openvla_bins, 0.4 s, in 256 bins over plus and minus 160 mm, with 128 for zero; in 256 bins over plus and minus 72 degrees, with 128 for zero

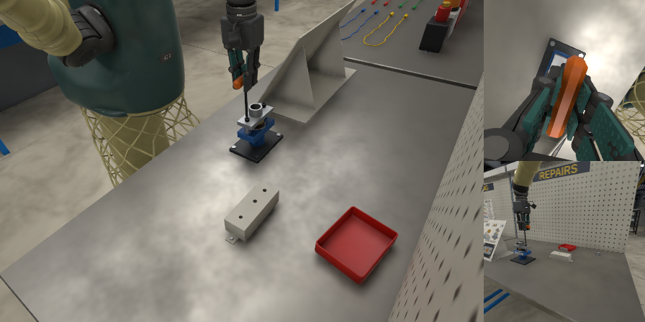R 8 -196 764, 5 74 67, -87 -30 40, 17. Base. Camera 1458, -6 -74 -67

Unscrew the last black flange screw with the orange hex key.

129 129 128 133 193 186 0 128 128 128
